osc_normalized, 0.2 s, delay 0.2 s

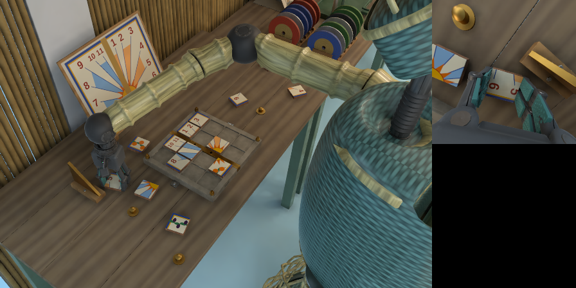R 694 318 19, 0 0 -100, 86 51 0, 56. Base. Camera -109 682 1095, 47 -48 -74, -71 -71 0

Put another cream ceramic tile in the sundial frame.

[-0.003, -0.005, 0.078, 0.000, 0.000, 0.000, 0.05, 0.000, 0.000, 0.000]
